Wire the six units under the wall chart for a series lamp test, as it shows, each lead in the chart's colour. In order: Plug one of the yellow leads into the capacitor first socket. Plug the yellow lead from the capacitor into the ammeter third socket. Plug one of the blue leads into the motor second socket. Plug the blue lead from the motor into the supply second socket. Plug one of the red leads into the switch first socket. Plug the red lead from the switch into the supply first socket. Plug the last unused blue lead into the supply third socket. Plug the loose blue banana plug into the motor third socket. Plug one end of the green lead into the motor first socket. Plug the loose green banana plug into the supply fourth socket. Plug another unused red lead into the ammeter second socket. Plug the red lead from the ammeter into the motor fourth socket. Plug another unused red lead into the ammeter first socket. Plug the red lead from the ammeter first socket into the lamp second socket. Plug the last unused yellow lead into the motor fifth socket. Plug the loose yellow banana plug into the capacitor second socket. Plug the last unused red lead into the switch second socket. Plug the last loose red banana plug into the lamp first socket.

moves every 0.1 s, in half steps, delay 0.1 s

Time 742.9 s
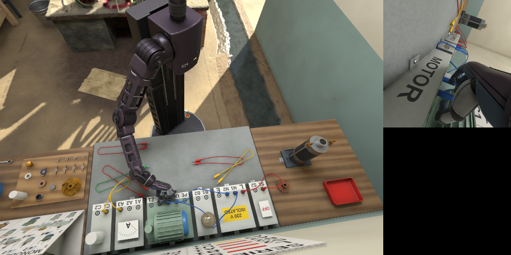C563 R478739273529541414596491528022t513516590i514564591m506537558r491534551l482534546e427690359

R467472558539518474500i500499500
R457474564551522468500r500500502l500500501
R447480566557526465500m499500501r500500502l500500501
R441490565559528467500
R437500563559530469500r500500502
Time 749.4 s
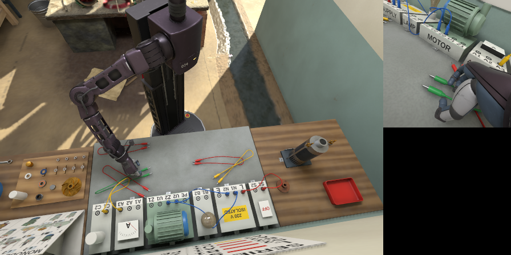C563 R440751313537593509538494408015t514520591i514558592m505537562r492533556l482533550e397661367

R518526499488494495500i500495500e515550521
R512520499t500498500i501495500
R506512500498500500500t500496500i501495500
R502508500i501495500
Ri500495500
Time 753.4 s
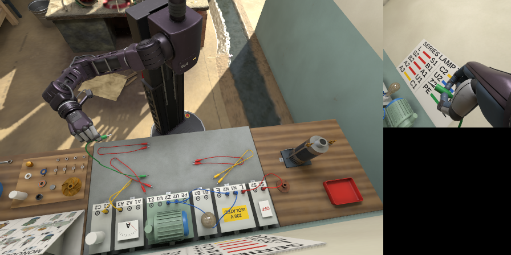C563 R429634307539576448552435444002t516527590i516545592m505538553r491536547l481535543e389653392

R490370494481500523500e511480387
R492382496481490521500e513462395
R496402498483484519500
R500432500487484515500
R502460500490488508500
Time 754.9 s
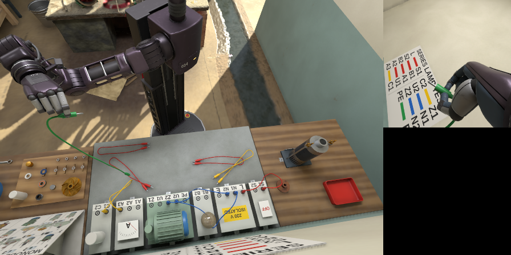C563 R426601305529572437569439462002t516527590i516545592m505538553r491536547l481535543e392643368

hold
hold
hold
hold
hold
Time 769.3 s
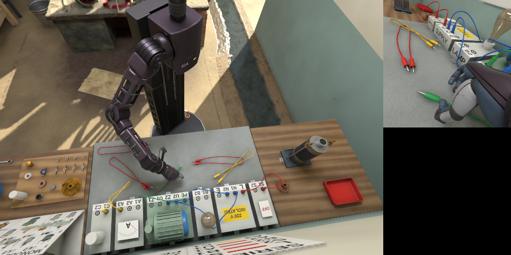C563 R488748310524593528576500435021t514516591i514563591m505536562r492534555l482533550e421687361

hold
R506508510502494500500t501505500i501495501
R509518516502488500500
R511528520500486500500i500495500
R513530519500486500500i500495500
R511526514500490500500t500501500i500495500
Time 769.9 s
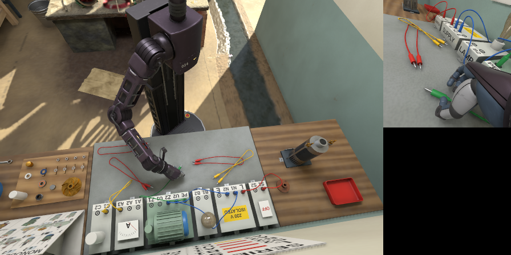C563 R490753313522593530582500442013t514521591i514557592m505536562r492534555l482533550e424689361

R506520508500494500500t500497500i501495500
R502512504t499496500i501495500
R500508502i501495500
Ri500495500
Ri501495500
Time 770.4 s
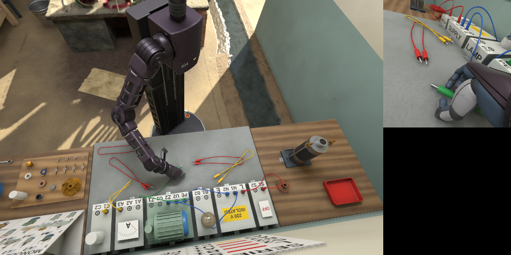C563 R490757314521593531583500445012t514518590i515550592m505536562r492534555l482533550e426690362

Ri501495500
Ri501495499
Rt500503499i500497498
Rt501512496i502490493m500500498r500500499l500500499
Rt502522491i504484486m500500497r500500497l500500498
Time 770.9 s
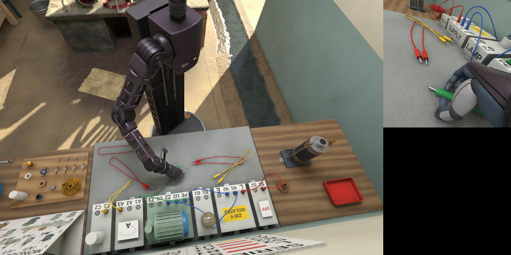C563 R490757314521593531583500445006t514521590i516543590m505536562r492534555l482533550e426690362

Rt503524489i505482485
Rt502517493i504485489m500500497l500500498
Rt502518491i504482487m500500497r500500498l501500498
Rt502518490i505481485r500500498
R502498502i505480483m500500497r500500498l500500498
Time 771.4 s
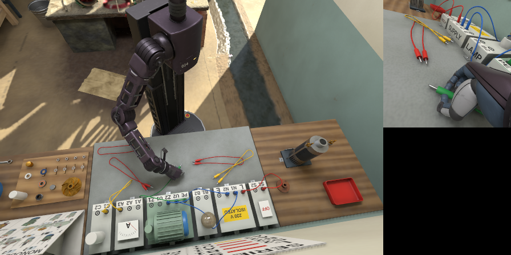C563 R490757314521593531583500444002t515526590i516544591m506536557r492534551l483533546e426690362

R502494502t502519489r500500498l500500498
R502484500t502519488i505479482m500500497r500500498
R502470500496498500500i505479481r500500498l500501498
R508452498486492499500t502520487r500501498
R514438497476486497500i505478480m500501499
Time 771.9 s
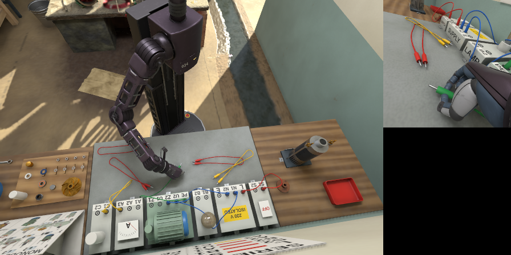C563 R490752314520593529584499445002t515526590i516544592m506536554r492534549l482534544e424689361

R526434491464480498500i506478479m500501499l500501499
R541434484452476496500t503521486i506477478r499501499
R557436471444474496500m500501499
R571440465440472499500t503522484i506476476
R580450458442474501500r500501499
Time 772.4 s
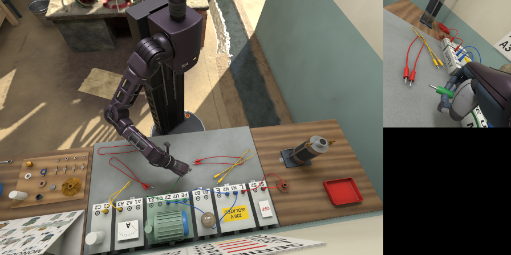C563 R502735307521597490593478471002t514527590i516544592m506538553r491535547l482535543e421686359

R586456454442474501500
R588464450442476503500
R590470448442478505500
R588480448442480507500
R586488448440482509500
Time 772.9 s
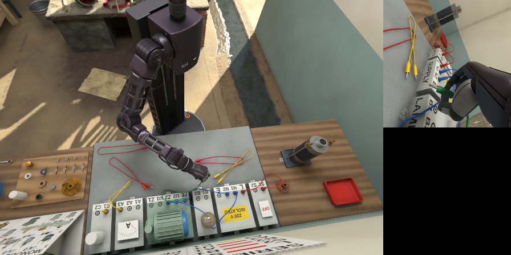C563 R524726293524582448597474505002t514527590i516545592m506538552r492536547l482535543e438690351

R578498449436482511500
R570508453437482513500
R552516460441484513500
R539520468446488510500
R523520479458492508500
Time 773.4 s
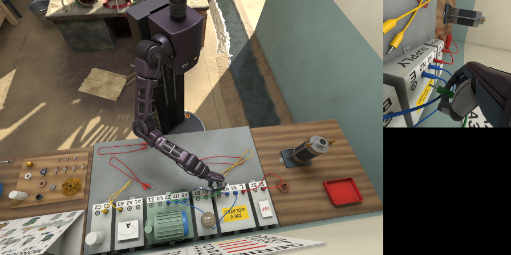C563 R541727280528547416596493528002t515527590i516545592m506538552r492536547l482535543e454690346

R511516487472494505500t504526481i507474475
R504508496486496505500
R500502500494500502500
R500500502
R500500504500500500500
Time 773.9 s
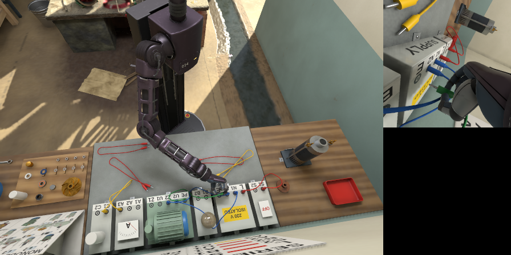C563 R542728278529536411595500531002t514527590i516545592m506538552r492536547l482535543e457690346

hold
hold
R500508500502502496500
R498518500502504494500
R498524500502504492500
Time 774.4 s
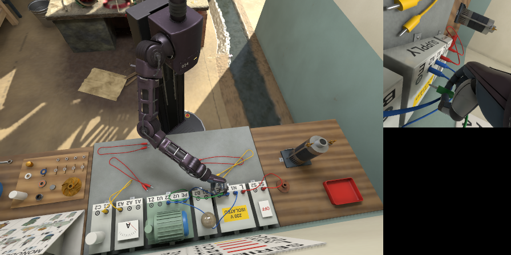C563 R542730277529536411595497530002t514528590i516545592m506538552r492536547l482535543e457691346

R498522502502502494500
R500514502502502496500
R500510502
R502508502
R502504500
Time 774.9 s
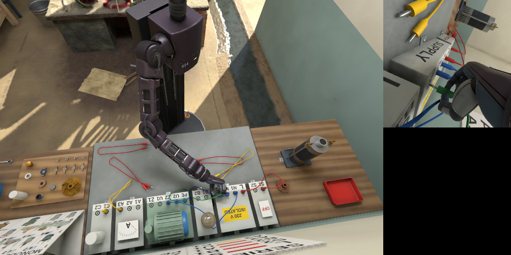C563 R542734277529536411596494529002t514528590i516545592m506538552r492536547l482535543e459691346

R502502500
hold
hold
R500502504
R498508506
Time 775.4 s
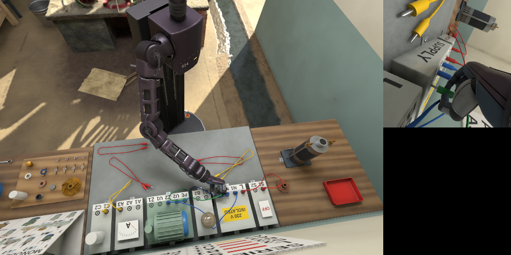C563 R542735277529536411596494529002t514528590i516545592m506538552r492536547l482535543e460691346

R498514506502500500500
R496518504504500502500
R494524500
R492524498504500502500
R490528500506500504500
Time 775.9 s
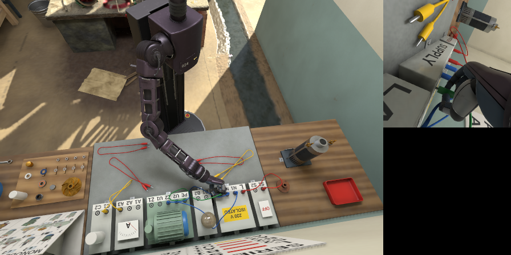C563 R542738277529538412596493529001t512528590i516546592m506538552r492536547l482535543e461690345

R490530500
R492526498504500504500
hold
hold
R496508502500500502500t507523485i507472476
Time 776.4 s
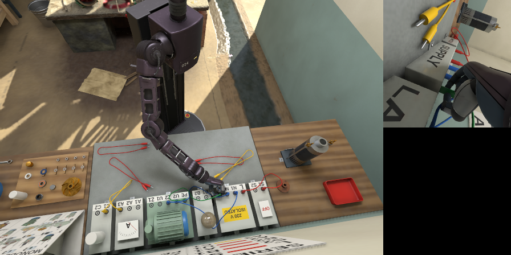C563 R541739277529540413596493529000t511530589i515547592m506538552r492536547l482535543e462689344

R500500502500500500500t506516490i505479484m500499502r500500501l500500501
R500500504t504502499i501498496m500498506r500499503l500499503
R498500504t502490501i499514499m500499506r500498507l501497505
R496500508t501489500i498517499m500499507r500499505l501498506
R497498512t501486501i498517499m500500505
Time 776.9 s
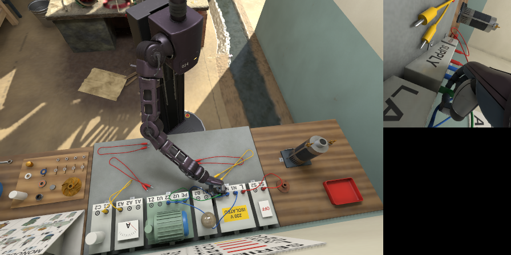C563 R541739278529540413596493529011t513523590i515557591m506536559r492534552l482533547e460690345

R495496520502500498500t501488500i499507500r500500502
R491492528506504496500t501491501i500501501
R483488533516510491500i500498501r500500502l500500501
R474480535527516485500
R457474534541526476500t500502500e469546577
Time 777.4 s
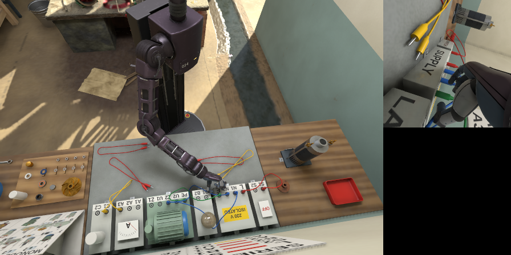C563 R537737285526548416596484521027t514511591i514563592m506536562r492534555l482533550e454696354

R441474531549532472500t500505500r500500501e478548593
R421478524553538470500t499505500e482542595
R405482520553542468500
R391490517551548468500
R382496513549550470500t500501500
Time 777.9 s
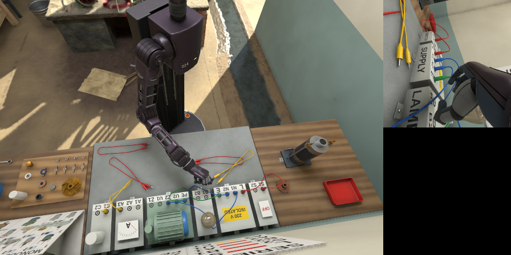C563 R519733291519574436590460481022t513515591i514563592m506536562r492534555l482533550e449705372

R378502509547552470500
R376506507543554470500e482504555
R374510506541556470500e470498543
R376514503539558470500e465494532
R382516503537560470500e469492525
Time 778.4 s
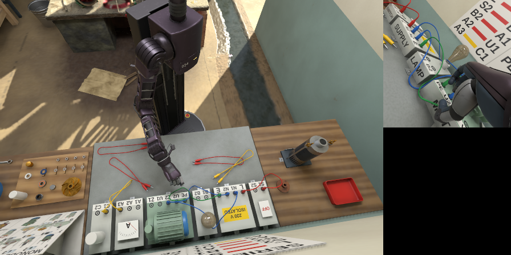C563 R483735294518591463551459424021t514516591i514563592m506536562r492534555l482533550e441706390

R388518501533562473500e481496523
R396520501531564473500e491498516
R404522500529566475500e497500512
R412524500525568475500e502500506
R424524499521570477500e508502502
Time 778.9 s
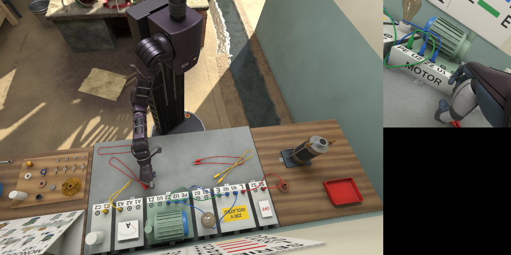C563 R456741295525594477492478403021t514516591i514563592m506536562r492534556l482533550e438706394

R438526499519570479500e518506495
R452526500517570481500e526508491
R466524500513568483500e527508487
R480522499509562488500e521504483
R490516498506546492500e511502483
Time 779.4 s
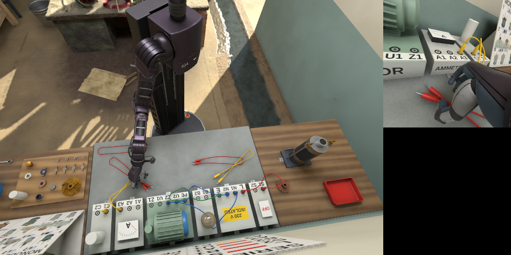C563 R443747295526593474435497424021t514516591i514563592m506536562r492534556l482533550e443707392

R496508500504530494500e501500488
R500504500
R502500500500504500500
hold
hold
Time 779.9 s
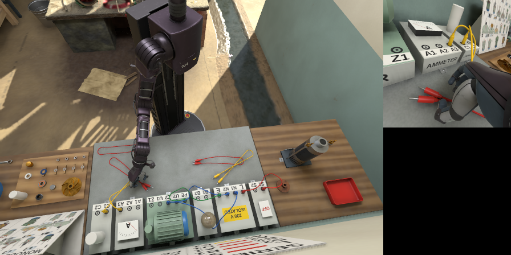C563 R442748295525593472425500434021t514516591i514563592m506536562r492534556l482533550e444707391

hold
hold
hold
R502500498
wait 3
R512502497498500502500t501505500i501494500e500500498
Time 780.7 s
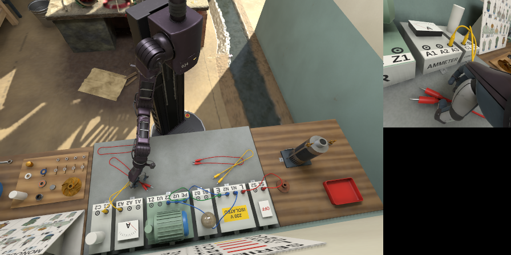C563 R443748294525593472425500434021t514516591i514563592m506536562r492534556l482533550e444707391

R524506493496498506500t501512500i501488500e502500496
R534510489492496508500e504500492
R538512488492496510500t500505498i501495497m500500499r500500499l500500499e504500490
R539512486490496510500t500497500i500497500m499500500r500499500l501500500e503500488
R539514486492496510500t500500499i500497499e503500486
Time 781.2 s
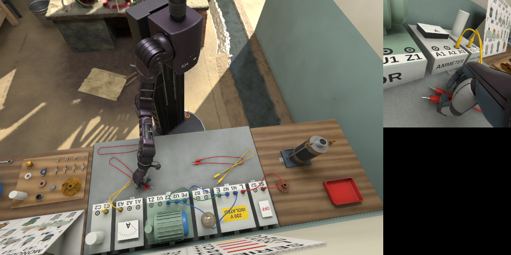C563 R449751292520593468427492432005t514527590i515552590m506536562r492534555l482533550e445707389

R534514489492496508500t501507497i503487495m500500499r500500499l500500499e505500486
R526514491494498506500t500500501i500500501m500500501r500501500l499500500e505500488
R514514497t500503499i499497499l500500499
R506514500t500499502i497507504r500500501l500500501
R502514502i498504501
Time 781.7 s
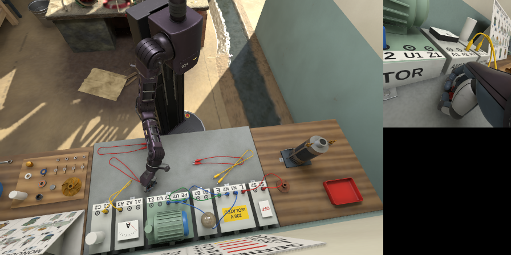C563 R455754289515592464429485431002t515528590i517547590m505536562r492534555l482533550e446707386

R500512502
hold
hold
R502502500
hold
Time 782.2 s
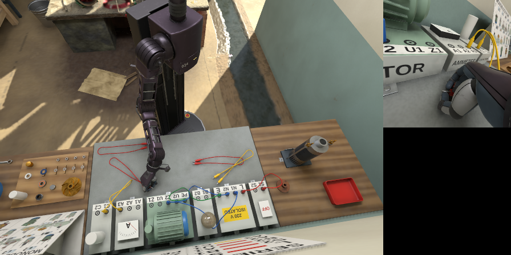C563 R455756289515592464429485431003t515529590i515551591m505536563r492534556l482533550e447707386

Rt499505500i500495500
hold
hold
Rt500503500i501495500
Rt500498500i500499500
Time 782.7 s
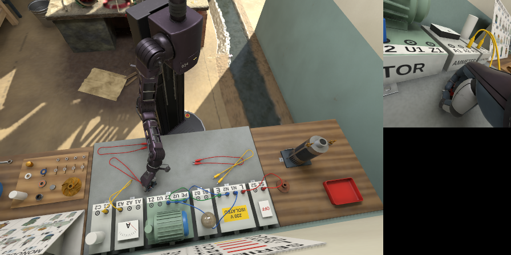C563 R455756289515592464429485431000t514533590i515547592m505536562r492534556l482533550e447707386

Rt501508495i502490494m500500499r500500499l501500499
Rt503518487i504482485m500500497r500500497l501500498
Rt505524480i506478479
Rt505523482i504481484m500500497l501500498
Rt506521485i504482487m500500497r500500498l500500498
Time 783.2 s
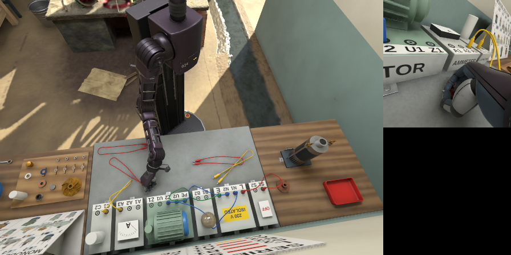C563 R455756289515592464429485431000t513534589i516543590m505536560r492534553l483533549e447707386

Rt505518488i503484489r500500498l500500498
Rt505516490i503487491m500500497r500500498l500500498
R502500504t504513492i502490493r500500498l500500498
R504500508t504510494i501492496m500501499r500501498l500501499e490498504
R507500516t504507496i501495498r500501499e484496507
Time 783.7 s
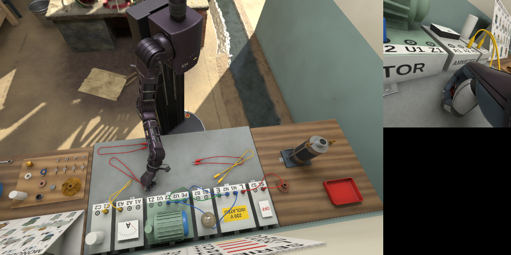C563 R455756290515592464429485431000t513534590i516543590m505536556r492534551l482533546e446707386

R511500522t504504498i500498500m500500501r500501501e485498513
R513498525i499499500m500500502l500500501e489498517
R515498525r500500502l500500502e489498517
R513500523m500500502e489498513
R511500520e488498509
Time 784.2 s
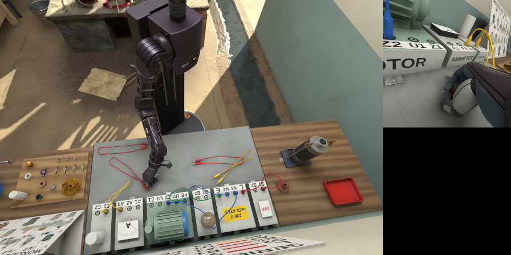C563 R458756295515592464429485431000t513533590i516544591m505537558r492534552l482534547e443707390

R507500512e490498504
Re494498500
hold
hold
hold
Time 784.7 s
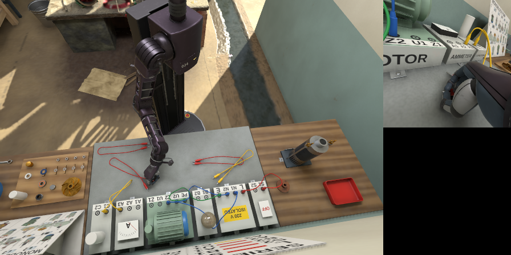C563 R459756297515592464429485431000t513533591i516544591m505537559r492534552l482534547e442706391

Rt503504498i500499500
Rt501501499
Rt500499500i500501500
Rt500496500i500503500
Rt500494500i499506500
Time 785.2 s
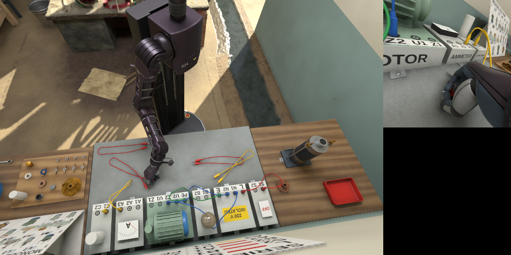C563 R459756297515592464429485431000t513532591i516545591m505537559r492534552l482534547e442706391

Rt500482500i497519500m500500502r500500502l500500501
Ri498516500l500499502
Rt501483501
R502500502t501489500i500503500m500500502r500500502
Rl501500501
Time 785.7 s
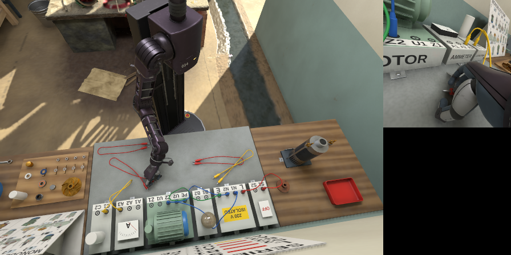C563 R459756297515592464429485431022t514515590i514563591m505537561r492534554l482533549e441706391

Rt500495499
Rm500500501
Rt500499499r500499500
Rt500500499
Rt500501499
Rt500502499
hold
Rt501502499
Rt501502499
Rt501502499
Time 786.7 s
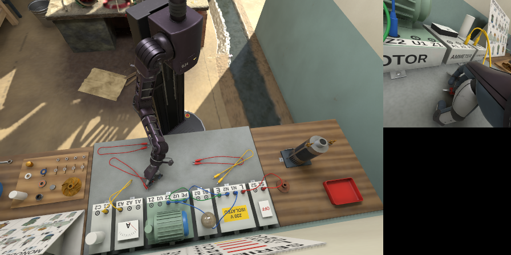C563 R459756297515592464429485431023t515514590i514563591m505536562r492533555l483533550e442706391

Rt500502500
Rt498501501
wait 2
Rt499500501
Rt499500501
R500496502
R500490502
